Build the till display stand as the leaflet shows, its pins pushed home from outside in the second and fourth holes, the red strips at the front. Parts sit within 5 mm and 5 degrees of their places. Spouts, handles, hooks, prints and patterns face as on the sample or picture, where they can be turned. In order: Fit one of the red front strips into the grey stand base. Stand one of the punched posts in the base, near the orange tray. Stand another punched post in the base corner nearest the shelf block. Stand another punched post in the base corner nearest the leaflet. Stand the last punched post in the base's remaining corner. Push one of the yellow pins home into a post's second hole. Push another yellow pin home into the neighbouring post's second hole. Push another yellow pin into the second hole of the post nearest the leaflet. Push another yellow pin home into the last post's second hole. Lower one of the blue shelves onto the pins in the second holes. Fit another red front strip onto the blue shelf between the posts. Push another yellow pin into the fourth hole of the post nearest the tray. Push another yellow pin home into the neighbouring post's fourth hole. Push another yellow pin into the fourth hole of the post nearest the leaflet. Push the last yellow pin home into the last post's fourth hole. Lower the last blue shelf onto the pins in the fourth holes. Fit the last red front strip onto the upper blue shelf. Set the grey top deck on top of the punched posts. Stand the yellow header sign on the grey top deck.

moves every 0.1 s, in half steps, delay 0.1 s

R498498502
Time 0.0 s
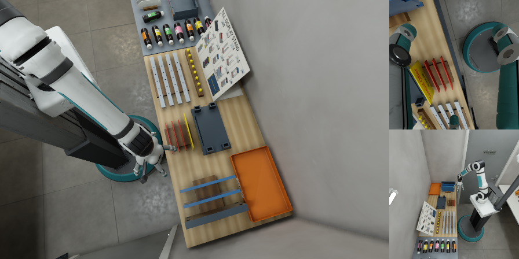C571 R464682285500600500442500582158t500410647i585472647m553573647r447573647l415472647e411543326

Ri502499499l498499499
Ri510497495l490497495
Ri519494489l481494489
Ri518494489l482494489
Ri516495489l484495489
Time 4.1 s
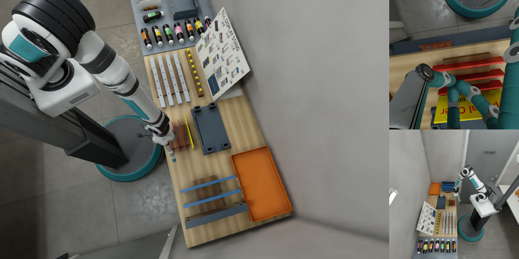C571 R471723313499600500577501564000t500493638i607466635m506504641r494504641l393466635e440565326

R503524518500526498500t500487508i506498494m505510506r496510506l494498494
R501524518500526498500t500489508i508497493l492497493
R501522518500526500500i508497493l492497493
R501522518500526500500
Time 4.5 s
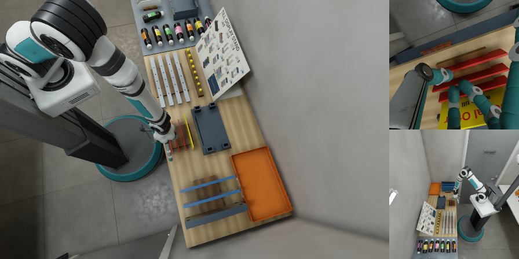C571 R472728316500600500587500550016t500483646i611464631m510512646r491512646l389464631e443568327

R503522518500526498500
R501522518500524498500m500501500r499501500
R500520516500522500500
R500516512500518500500
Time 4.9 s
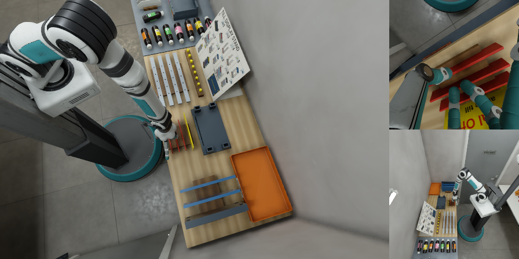C571 R472733320500600500595500532020t500482647i612464629m511514647r490514647l388464629e446572329

R499508506500510498500
hold
R498498500
hold
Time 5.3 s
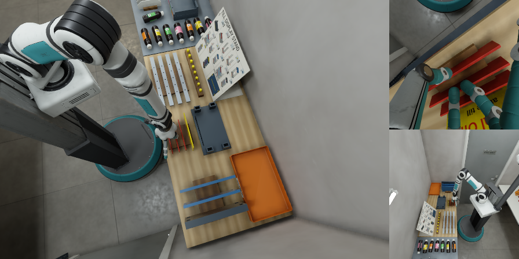C571 R473735321500600500597500526021t500482647i612463629m511515646r489515646l388463629e448574329

hold
hold
R496496501
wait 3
R500506498
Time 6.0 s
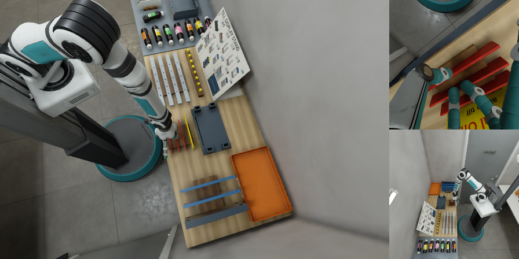C571 R472735321500600500597500526021t500482647i612463629m511515646r489515646l388463629e447574329

R502514498500502502500
R503524495
R501532496t500503499m499499500r501499500
R500526498t500506499m497496500r503496500
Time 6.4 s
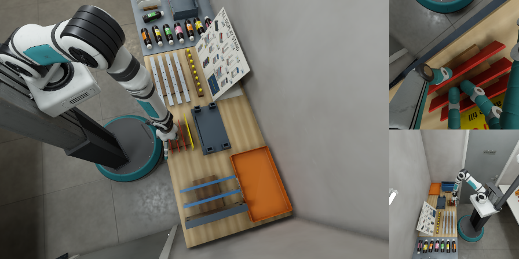C571 R473739320499600500597501525020t500482647i612463629m511515646r489515646l388463629e449577329

R498514500
R498504500t500504500m497496500r503496500
Rt500504501m497496500r503496500
Rt500504501m497496500r503496500
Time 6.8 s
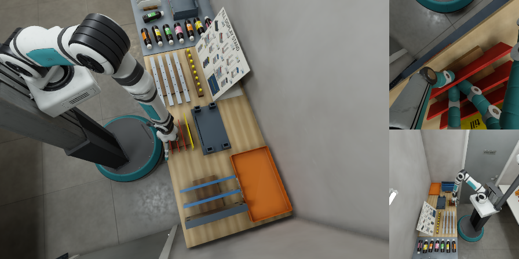C571 R473742320499600500597501525010t500488646i612463629m508511647r492511647l388463629e451580328

Rt500505500m497495500r503495500
Rt500501499m495494501r504494501
R498494500t500507496m496495496r504495496
R498476500t500518488i495501504m490487488r510487488l505501504
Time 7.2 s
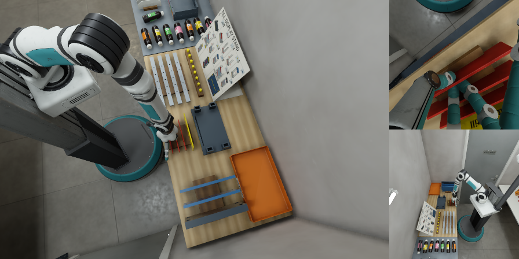C571 R473742320499600500597501525005t500489648i612463629m507508650r493508650l388463629e451580328

R498458500t500527480i494502505m485481480r515481480l506502505
R496458501t500527479i494502505m484480480r516480480l506502505
R498468500i494502505r515480481l506502505
R498482500i494502505m485480482r515480482l506502505
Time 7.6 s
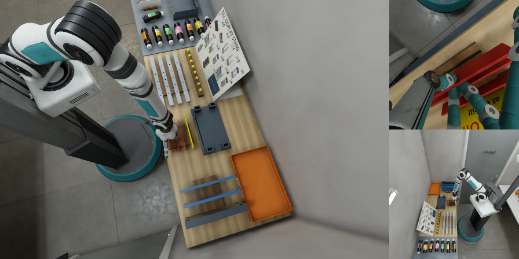C571 R473735320500600500597500525001t500493646i607465634m506507647r494507647l393465634e448574329

Rt500525481i494502504l506502504
Ri494502504l506502504
Ri494502504l506502504
R502496500i493502504l507502504
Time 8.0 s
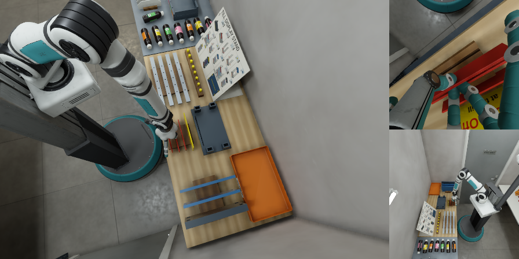C571 R473733320500600500597500525001t500493646i599468639m505507647r494507647l401468639e447573329

R520480495501500504500i493502504l507502504
R539464490501498506500
R561462485501500504500i495502502l505502502
R574466481502504502500
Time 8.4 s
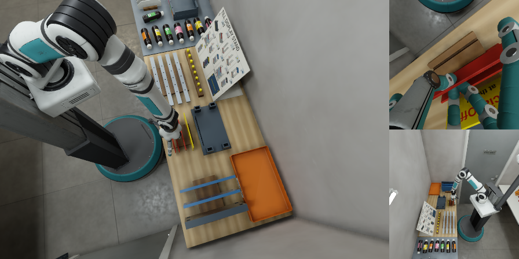C571 R479729319497600500597503526001t500493646i592470644m505507647r494507647l408470644e446571330

R580454480503502504500
R581438486501498504500
R585442502498496498500
R585462518497498494500
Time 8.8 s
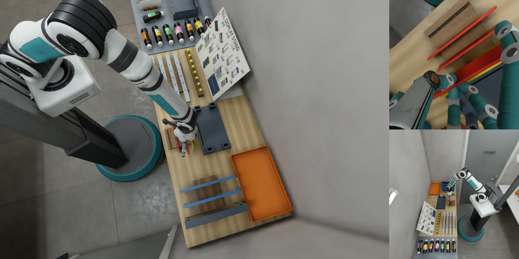C571 R497718315495600501597505526001t500493646i589471645m505507647r494507647l411471645e446571331

R573508528501500496500
R555544528504502501500
R536548523506500515500
R523534521510496525500
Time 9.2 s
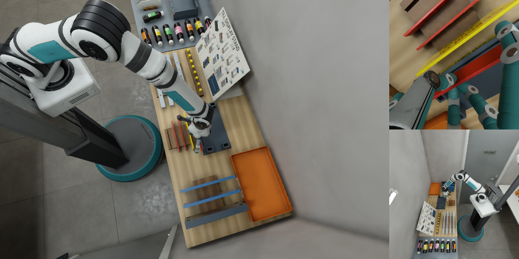C571 R512721321494600502597505525001t500493646i589471645m505507647r494507647l411471645e452578334

R517534532511496523500t500526480
R515542546510496515500
R508546543
R500544528502500500500
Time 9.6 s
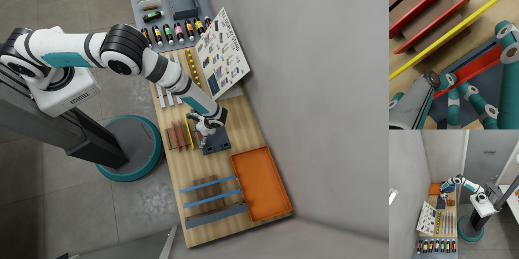C571 R516730329479597509594518530001t500493646i589471645m505507647r494507647l411471645e459594336

R496526513
hold
R498498500502500500500
hold
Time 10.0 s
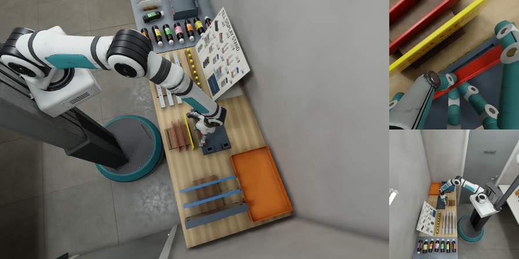C571 R516735331479597510594517529001t500493646i589471645m505507647r494507647l411471645e460599338

hold
R496500501498500500500
R496504503496500501500
R496506503
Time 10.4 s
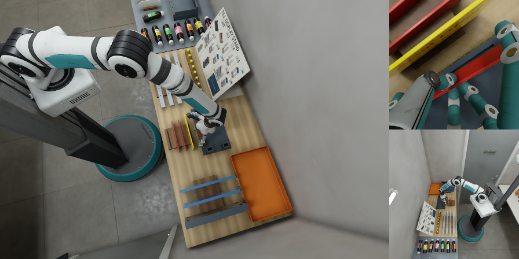C571 R516736332479597509594518529001t500493646i589471645m505507647r494507647l411471645e461600338

R496506501
R496504501
R498504500
R502502502
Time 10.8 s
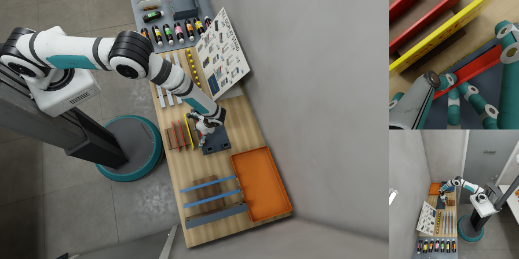C571 R516737332479597509594518529001t500493646i589471645m505507647r494507647l411471645e461601338

R504500501500502498500
R498500500504502483500
R490502497508504473500
R489504492503502477500
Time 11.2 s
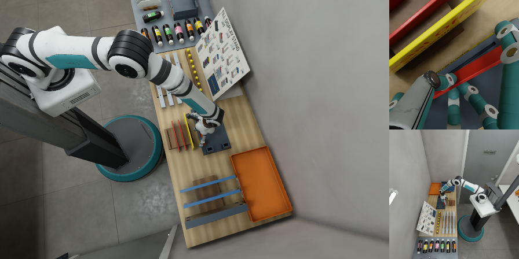C571 R516738332486598511595510528001t500493646i589471645m505507647r494507647l411471645e461600338

R495506491495502491500
R498508498489500495500
R497510505485500496500t500526479r514481483
R497510505485500496500
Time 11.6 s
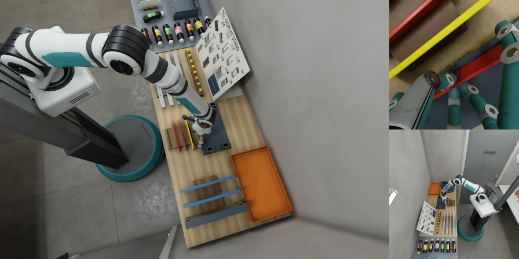C571 R515740331494600507596504527001t500493646i589471645m506507647r494507647l411471645e459596337

R497508507487500496500
R497504505
R496500503
hold
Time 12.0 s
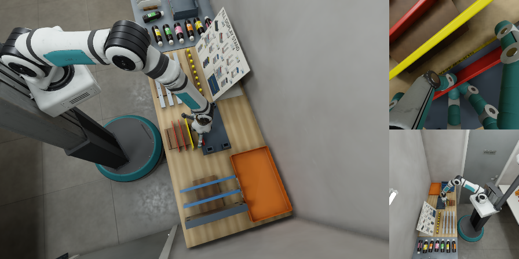C571 R515742332496600499596504526001t500493645i589471645m505508647r494508647l411471645e460595341

hold
R498498500498500502500t500514491m492489492r508490492
R498500500497500507500t500499500m500499500r500499500
R500500502497500510500m501500500r499500500
R500500502496500515500
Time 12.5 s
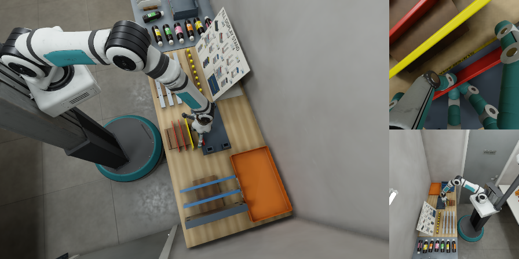C571 R515742332494600498596506526003t500492646i589471645m506508647r494508647l411471645e460596341

R500498502496500517500t500500499m500501499r500501499
R498492500496500515500i502499499m500501499r500501499l498499499
R498476500497500508500t500496499i503499499m503504499r498504499l497499499
R498458502499500504500t500498500i509497496m501501500r500501500l491497496
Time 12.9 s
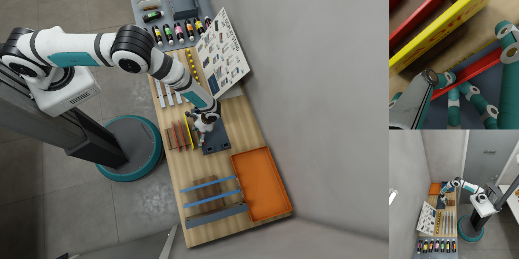C571 R515742332483598496595517526007t500490646i589471645m507510647r492510647l411471645e462601342

R502446514500496500500t500495500i510497495m502503500r498503500l490497495
R502440528500494498500t500493501i513496492m503505500r497505500l487496492
R486430542502490498500t500490501i512496492m505507500r495507500l488496492
R467420549503488495500t500489501i510497492m506509500r494508500l490497492
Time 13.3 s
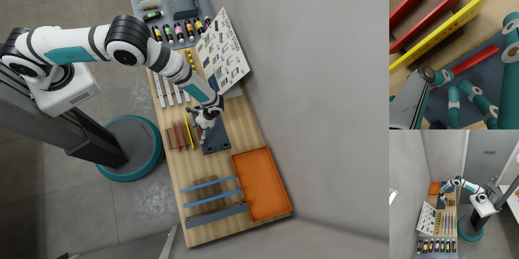C571 R516731335482598495594519528016t500485646i600467639m509513646r491513646l400467639e460593345

R449418550503488493500i507498494m505506500r495506500l493498494
R438422547503488495500
R436424548503486495500
R436426548503486495500i503499497l497499497
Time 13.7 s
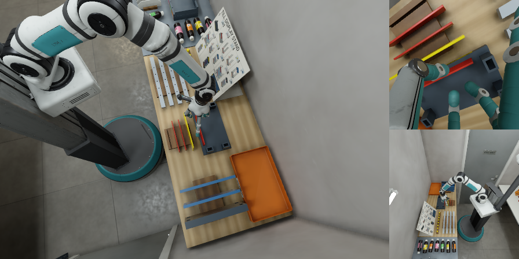C571 R507715345487599495592514537035t500474647i610465632m515521646r485520646l390465632e451573350

R434426546503488493500
R432426546503488493500l498499498
R432426546503488493500i503499497
R434426546503488493500i503499497
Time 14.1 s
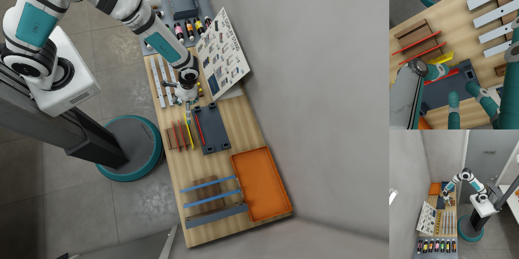C571 R491697357493600496588508548037t500474647i611464631m516521646r484521646l389464631e431551357

R436428544505488495500
R437432541505488495500
R446442534503490495500
R459456526501492496500
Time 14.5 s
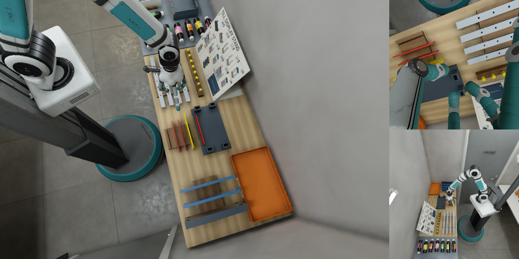C571 R479683366498600499584502554037t500474647i612464630m516521646r484521646l387463629e417541358

R478478513
R494494503
hold
hold
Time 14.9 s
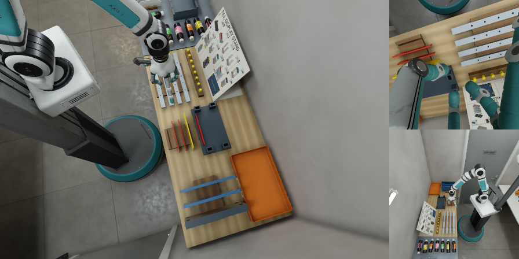C571 R474678370500600499582500557037t500474647i612464630m516521646r484521646l387463629e408537359

hold
R498498498
hold
R499498496
hold
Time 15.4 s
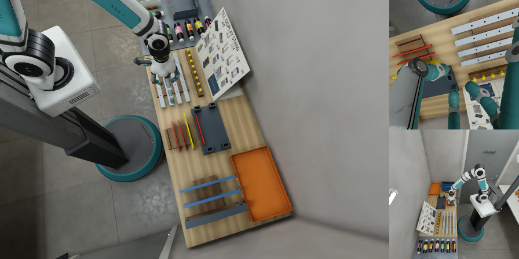C571 R474678369500600499582501557037t500474647i612464630m516521646r484521646l387463629e409538359

hold
R498498498
hold
B501503498
B502511492
B505523483
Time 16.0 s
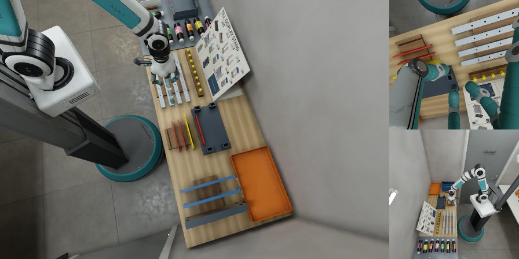C571 R474678369500600499582501557037t500474647i612464630m516521646r484521646l387463629e408537359

B508535474
B510546467
B512554461
B514559456
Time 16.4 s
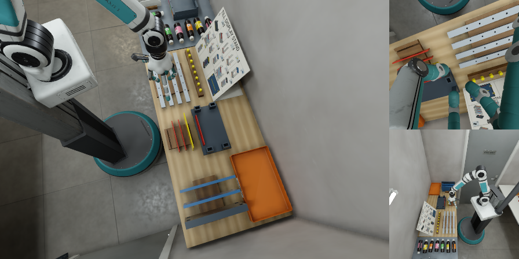C571 R470677374500600499586500551037t500474647i612464630m516521646r484521646l387463629e404537369

B515561454
B515562454
B514560455
B513555458
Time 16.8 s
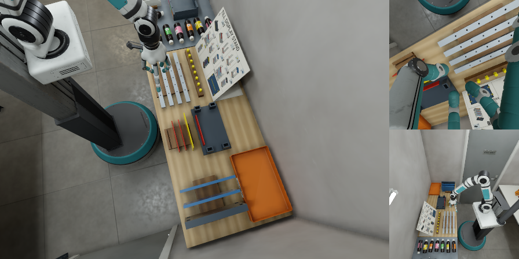C571 R463677387500600499593501538037t500474647i612464630m516521646r484521646l387463629e396537393

B511548463
B509540470
R500500496502500499500 B506530478
B503518487
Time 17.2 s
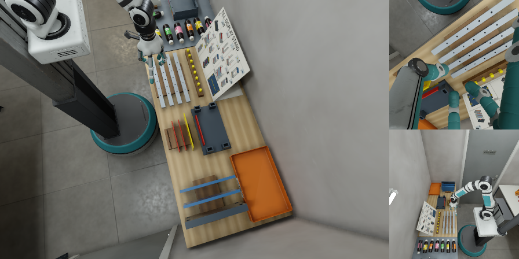C571 R459678395500600499596500528037t500474647i612464630m516521646r484521646l387463629e394538407

hold
hold
hold
hold
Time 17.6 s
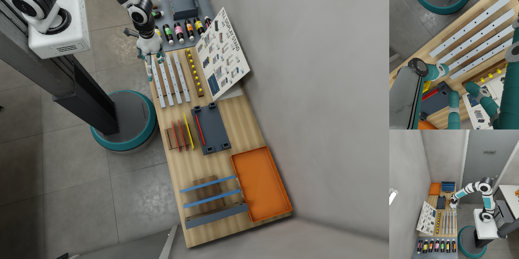C571 R459678396500600500596500526037t500474647i612464630m516521646r484521646l387463629e393537408

hold
R498498501
hold
hold
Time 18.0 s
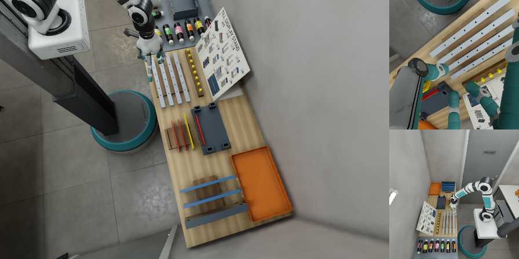C571 R459678396500600500596500526037t500474647i612464630m516521646r484521646l387463629e393537408

hold
R497506499e500508500
R497516499e500518500
R497528499e500528500
R499536498e500536500
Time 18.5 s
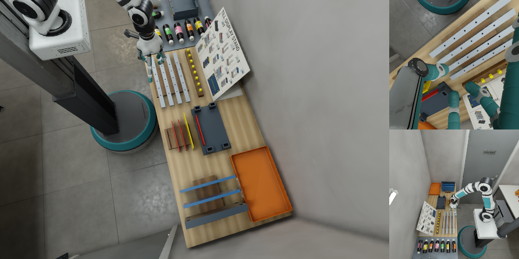C571 R459679396500600500596500526037t500474647i612464630m516521646r484521646l387463629e394539408

R499544498e504544500
R500550500e506546499
R498548501e504544500
R497542499e500542500
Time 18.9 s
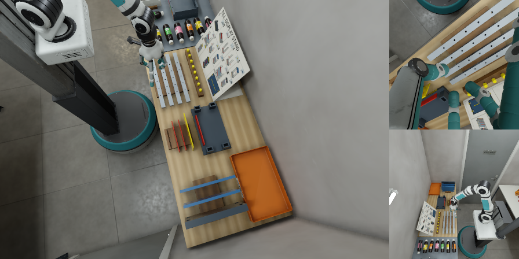C571 R459691396500600500596500526037t500474647i612464630m516521646r484521646l387463629e395551408

R497538499e498540501
R497540499e500542500
R497542499e500542500
R499538498e498542501
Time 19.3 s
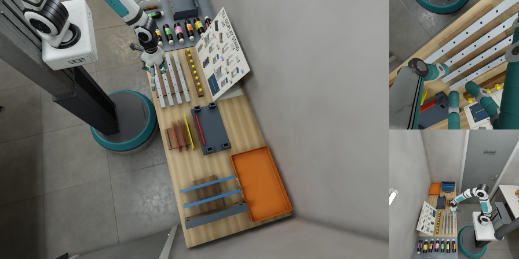C571 R459699396500600500596500526037t500474647i612464630m516521646r484521646l387463629e395557408

R499538498e498542501
R497540499e500542500
R497542499e502542499
R499538498e500540500
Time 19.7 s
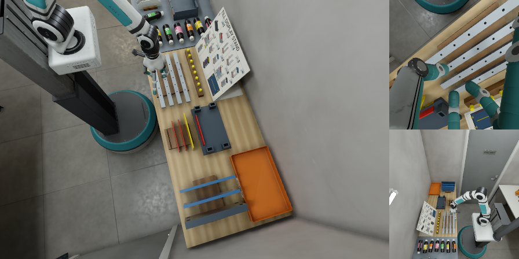C571 R459708396500600500596500526037t500474647i612464630m516521646r484521646l387463629e395567408

R499538498e498540501
R497540499e500542500
R498542501e500542500
R498540501e498542501
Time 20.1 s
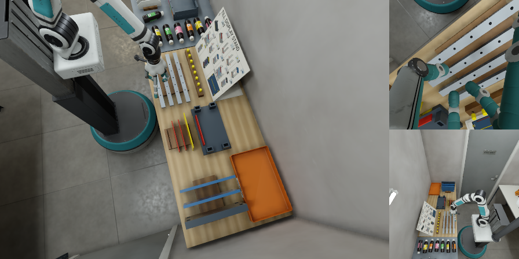C571 R459717396500600500596500526037t500474647i612464630m516521646r484521646l387463629e395576408

R499540498e498542501
R499540498e498542501
R499534498e494540501
R497524499e489534501
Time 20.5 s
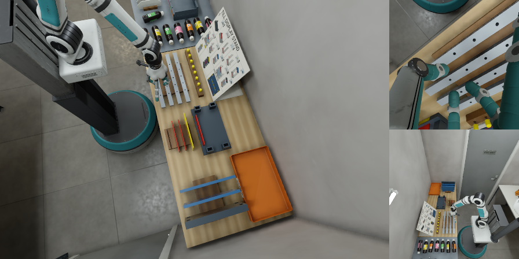C571 R459726396500600500596500526037t500474647i612464630m516521646r484521646l387463629e395585408

R497514499e494522501
hold
hold
R493506513
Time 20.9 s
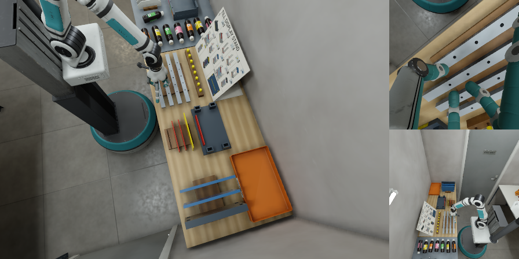C571 R458730396500600500596500526037t500474647i612464630m516521646r484521646l387463629e393590408

R485512526
R478514535
R475516538
R476518540
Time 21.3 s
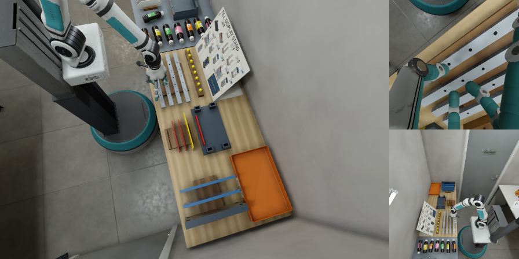C571 R456732401500600500597500526037t500474647i612464630m516521646r484521646l387463629e393589410

R478518539
R480518535
R486516530502500499500
R492508518
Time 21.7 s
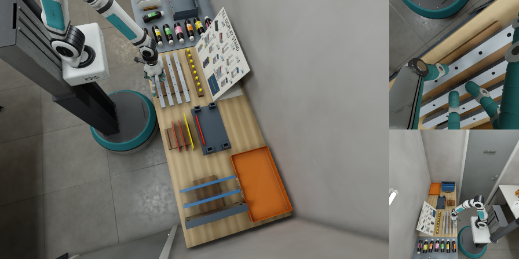C571 R451736410500600499597500526037t500474647i612464630m516521646r484521646l387463629e393589413

hold
hold
hold
hold
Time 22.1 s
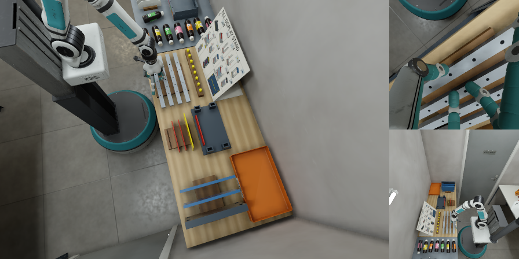C571 R450737412500600500597500526037t500474647i612464630m516521646r484521646l387463629e394590414

R499500498
R501502497
hold
hold
hold
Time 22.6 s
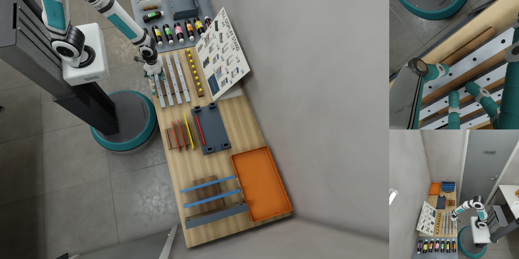C571 R451737412500600500597500526037t500474647i612464630m516521646r484521646l387463629e394590413

R499504498
R497512499
R497524499
R497530499
R498528501
